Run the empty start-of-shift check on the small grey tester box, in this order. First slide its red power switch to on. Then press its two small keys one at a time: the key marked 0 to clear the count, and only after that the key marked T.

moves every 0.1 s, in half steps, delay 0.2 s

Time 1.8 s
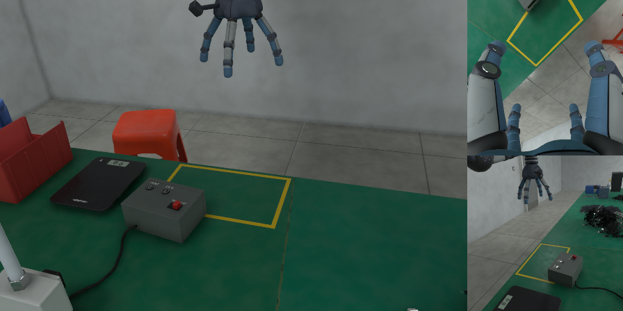C532 R499566457500600500530500595150t500414647i586500647m500586647r414500647e445522491

hold
Rt500508503i496500502m500496502r504500502
Rt500537510i481501507m500481507r519501507
Rt500568507i458503510m499458510r542502510
Rt500589489i447504507m499447507r553502507
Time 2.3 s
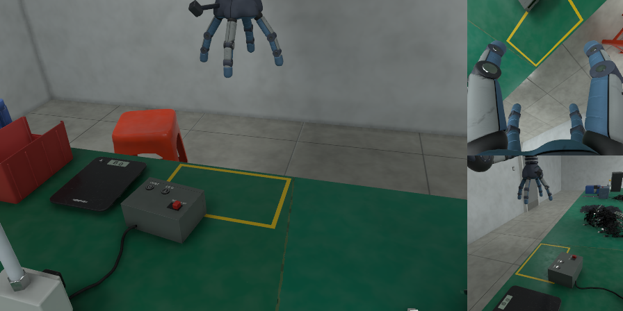C532 R499566457500600500530500595148t500420649i584500648m500584648r416500648e445522491

Rt500575476i453503502m499453502r547502502
Rt500543479
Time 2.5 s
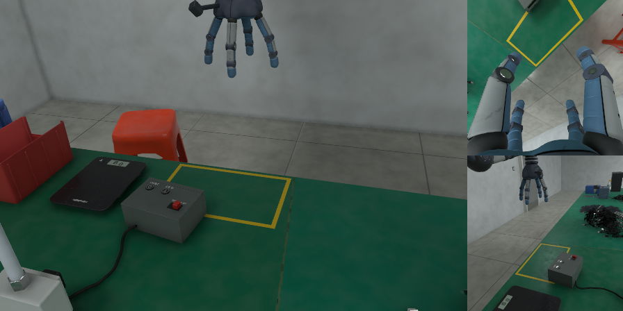C532 R499566457500600500530500595101t500451657i568501653m500568653r432501653e445522491

Ri491501499m500491499r509501499
Rt500506495i497500499m500497499r501500499
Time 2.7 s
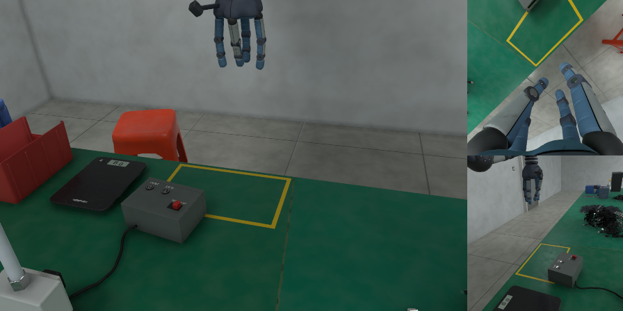C532 R499566457500600500530500595000t500517640i530504657m499530657r470502657e445522491

Rt500499500i491499491m501491491r509499491
Rt500487507i494497475m501490473r506498474
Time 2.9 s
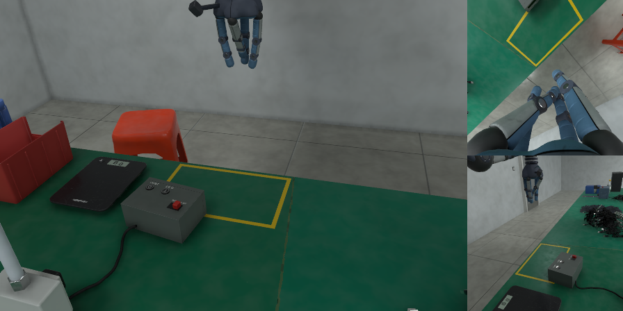C532 R499566457500600500530500595000t500521637i524504656m499528657r476503656e445522491

Rt500482509i502496458m501494458r503498459
Rt500482509i506497466m501496461r491498464
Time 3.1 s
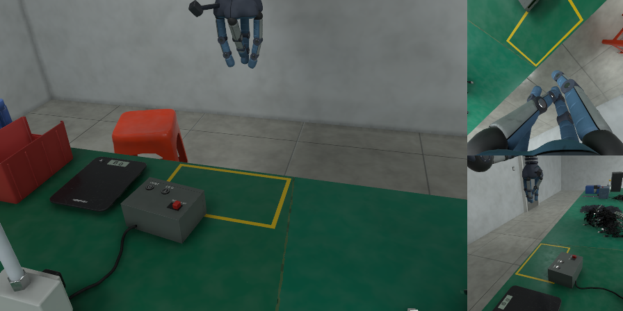C532 R499566457500600500530500595000t500521637i516504651m499525653r483502651e445522491

Rt500486507i508499481m501495473
Rt500493502i504500491m500503489
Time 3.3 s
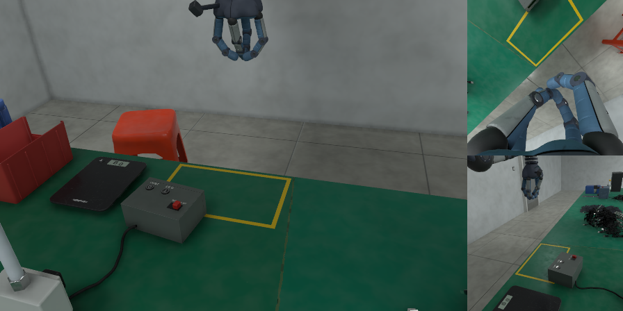C532 R499566457500600500530500595000t500511642i516501622m500522628r485501623e445522491

Ri504500496r497500497
Rt500498501m500501497
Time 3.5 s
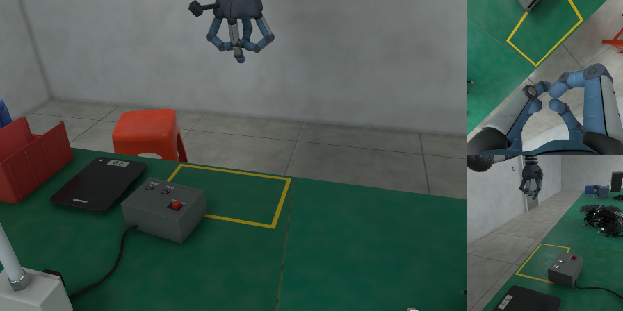C532 R499566457500600500530500595002t500503645i520500612m500521612r479500610e445522491

B503497495
B512488483
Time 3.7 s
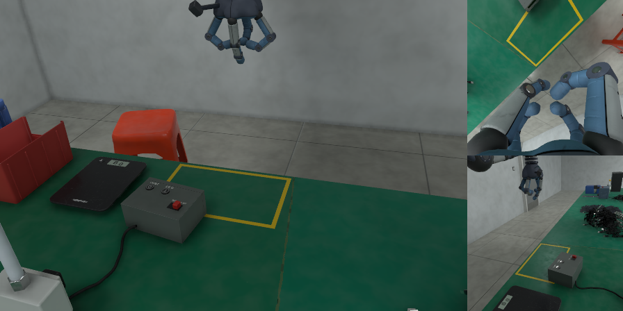C532 R499566457500600500530500595006t500501646i521500609m500523609r477500609e445522491

B523476469
B531467457
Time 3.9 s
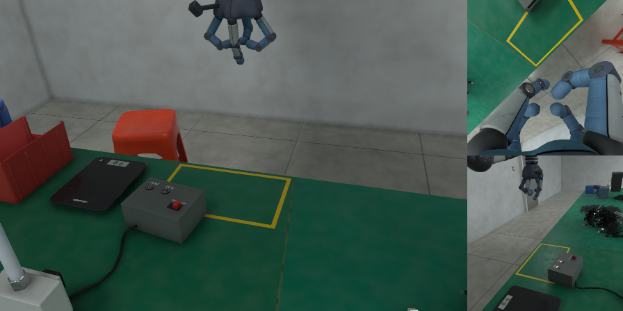C532 R499566456500600500531500595006t500500646i523500609m500523608r477500608e445522490

B534462451
B534463452
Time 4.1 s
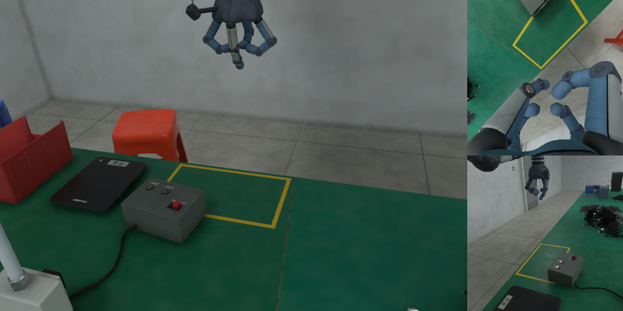C532 R499566441500600500537500593006t500500646i523500609m500523608r477500608e447522475

B529469459
B521478471
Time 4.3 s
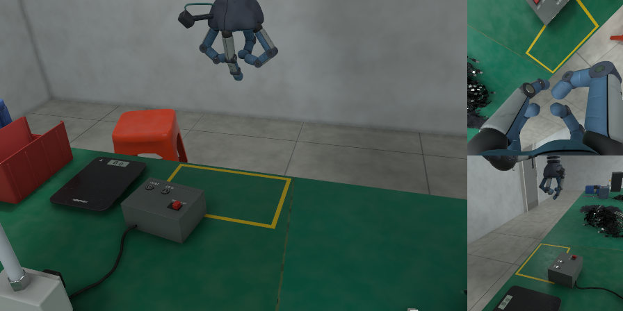C532 R497566427500600500542500591006t500500646i523500609m500523608r477500608e448522468

B509490486
hold
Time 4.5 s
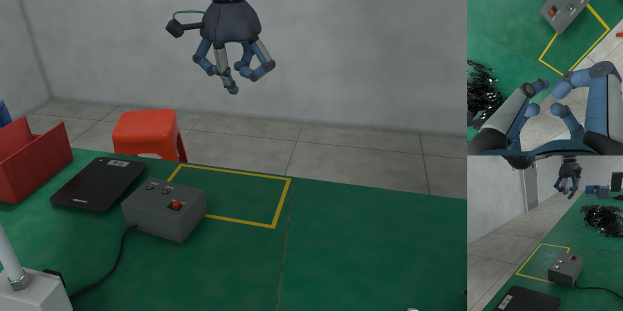C532 R495566408500600500549500587006t500500646i523500609m500523608r477500608e448522451

hold
hold
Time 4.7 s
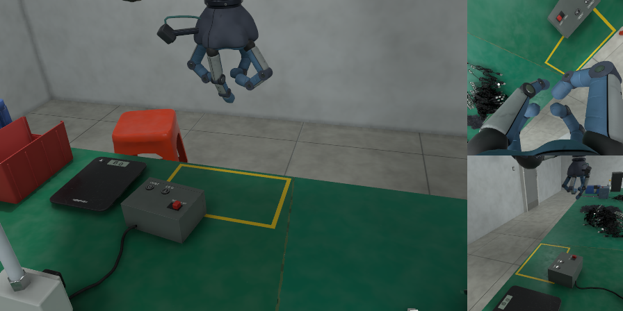C532 R494566404500600500550500586006t500500646i523500609m500523608r477500608e448522450

hold
hold
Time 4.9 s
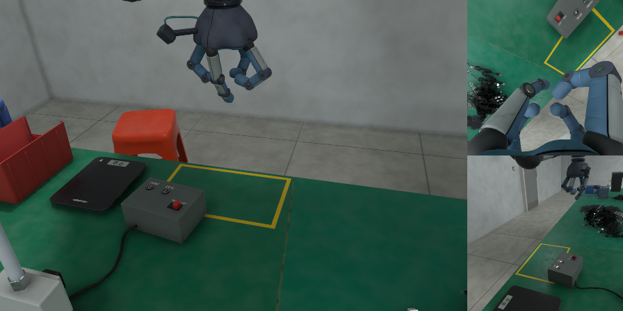C532 R494566405500600500550500587006t500500646i523500609m500523608r477500608e448522451

R480520500
R458544498
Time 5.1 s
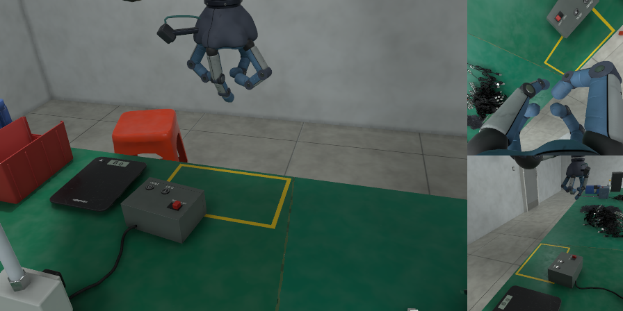C532 R494566406500600500550500587006t500500646i523500609m500523608r477500608e448522451

R440564497
R435574495
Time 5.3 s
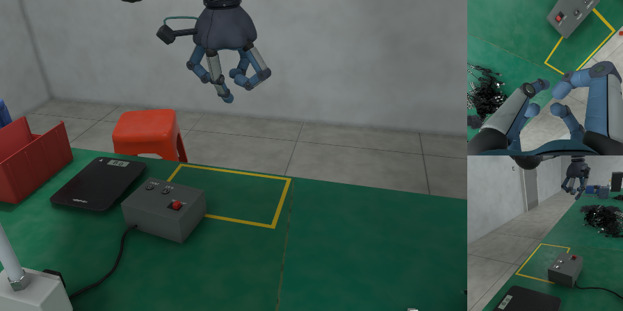C532 R491569405500600500550500587006t500500646i523500609m500523608r477500608e444525452

R432582498
R434582498
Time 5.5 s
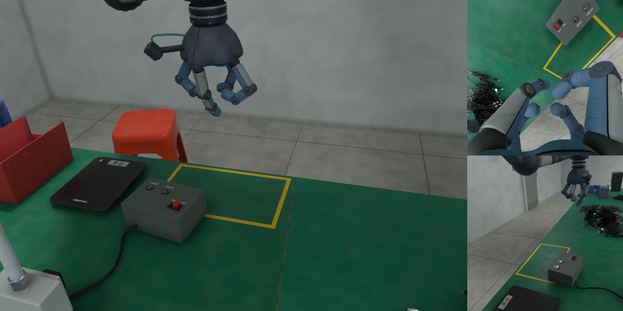C532 R484577405500600500550500587006t500500646i523500609m500523608r477500608e439530454

R438584497
R442584497
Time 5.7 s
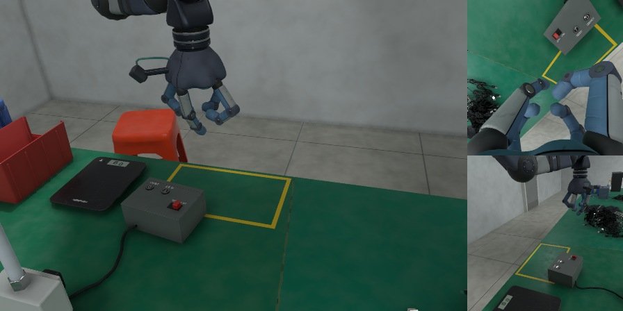C532 R476586404500600500550500587006t500500646i523500609m500523608r477500608e434534457

R448576496
R456564498
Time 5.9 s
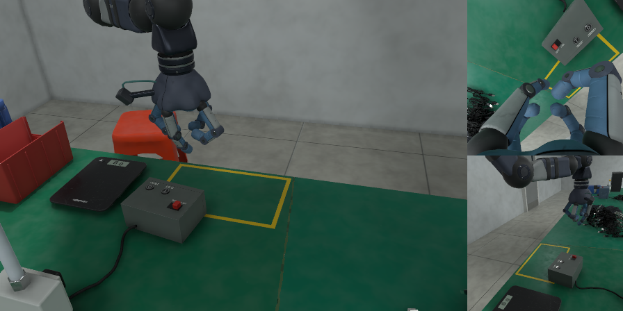C532 R469596404500600500550500587006t500500646i523500609m500523608r477500608e429536458

R472544498
R486524499
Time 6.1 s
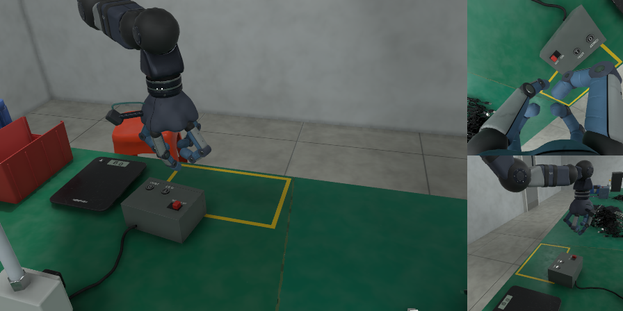C532 R464604404500600501550500587006t500500646i523500609m500523608r477500608e427538460

hold
R498502500
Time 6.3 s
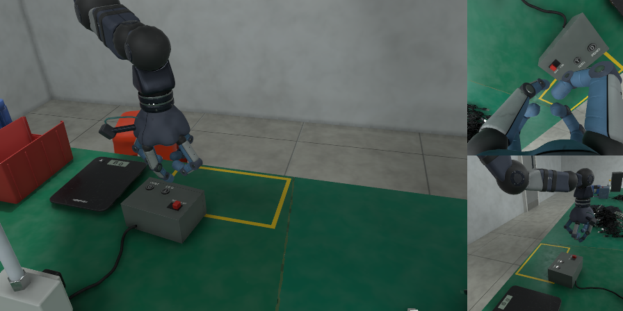C532 R461607404500600500550500587006t500500646i523500609m500523608r477500608e426538460

hold
hold
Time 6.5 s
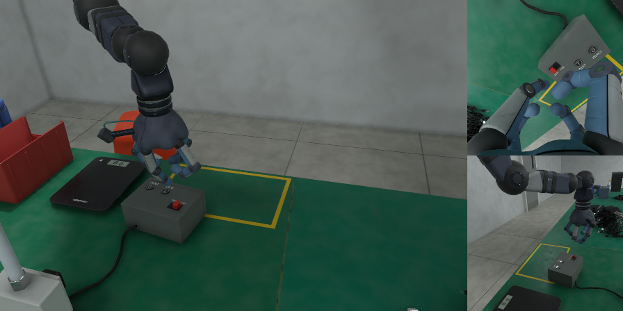C532 R461608404500600500550500587006t500500646i523500609m500523608r477500608e426538460

R515526509
R530554518
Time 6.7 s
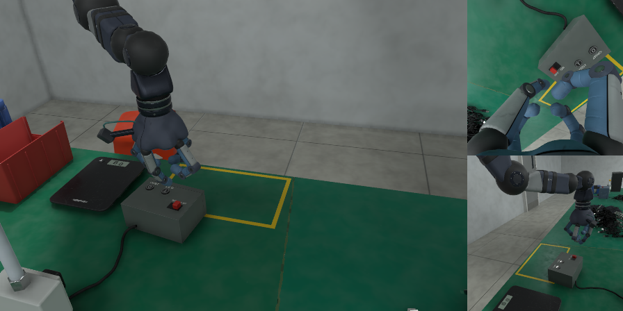C532 R461608403500600500550500587006t500500646i523500609m500523608r477500608e425538460

R530566518
R521568510
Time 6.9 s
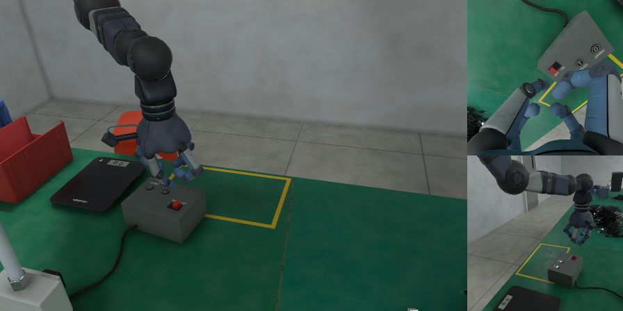C532 R464615405500600500550500587006t500500646i523500609m500523608r477500608e428537459

R509550507
R495528506
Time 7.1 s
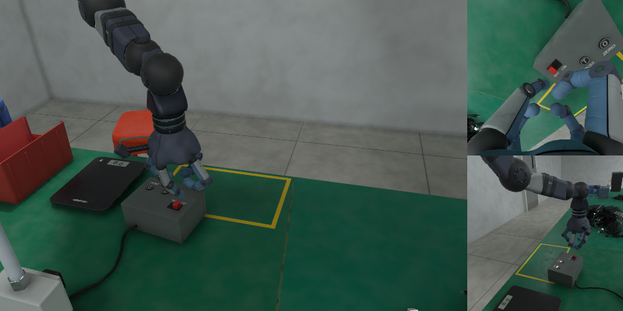C532 R466622407500600500550500587006t500500646i523500609m500523608r477500608e430535457

R483514507
R475506510
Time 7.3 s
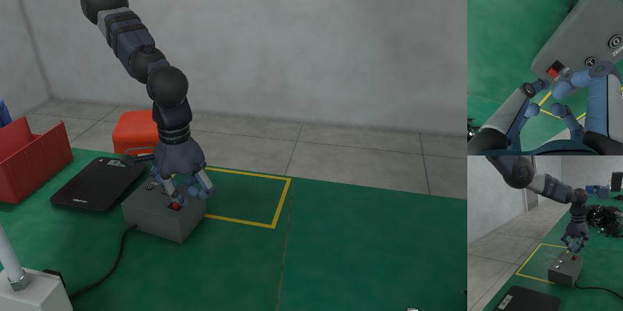C532 R466626407500600500550500587006t500500646i523500609m500523608r477500608e431535457

R477500510
R483500509t500499501
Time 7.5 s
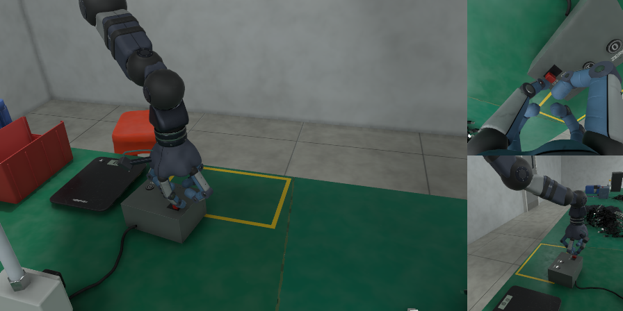C532 R464626408500600500550500587006t500501646i523500609m500523608r477500608e429537459

hold
hold
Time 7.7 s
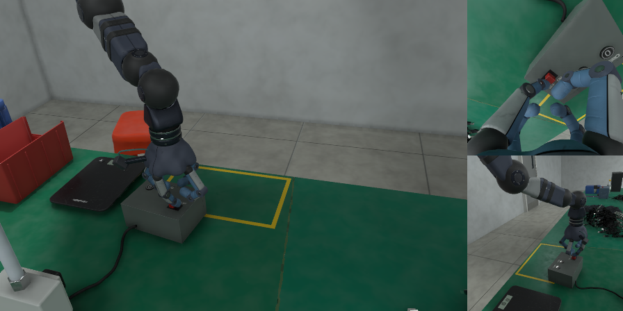C532 R462626409500600500550500587006t500501646i523500609m500523608r477500608e427538461

hold
R502488500
R504476502
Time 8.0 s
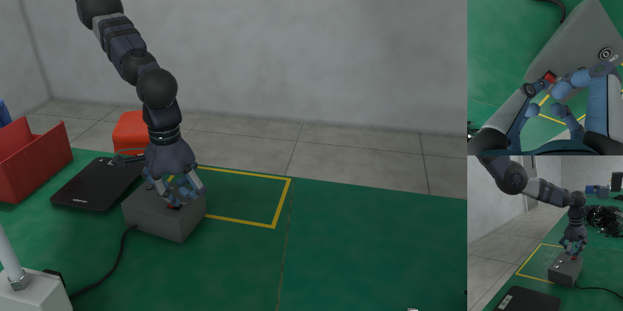C532 R462626409500600500550500587006t500500647i523500609m500523608r477500608e427538461

R491470515
R472472530
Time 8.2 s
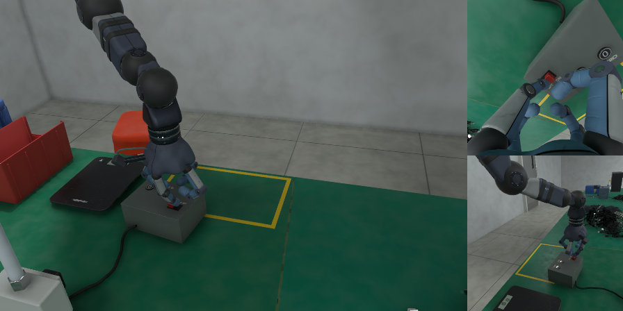C532 R462624409500600500550500587007t500500647i523500609m500523608r477500608e426539462

R450484552
R439494563
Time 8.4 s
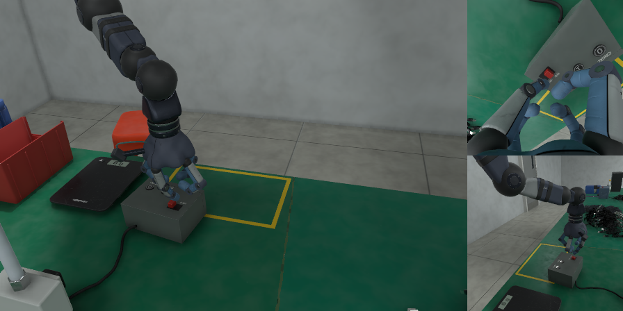C532 R460621411500600500550500587007t500500647i523500609m500523608r477500608e423542467

R435508566
R444518555
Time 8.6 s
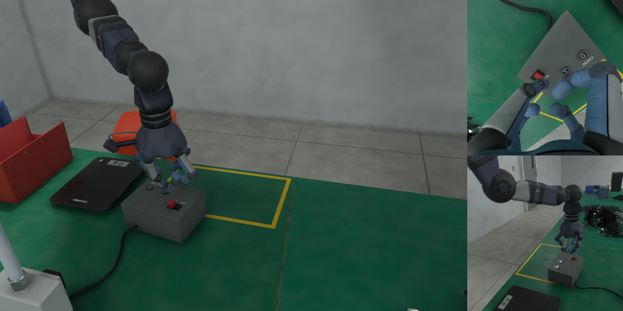C532 R455619418500600500550500587007t500500647i523500609m500523608r477500608e416545475

R463524537
R482528520
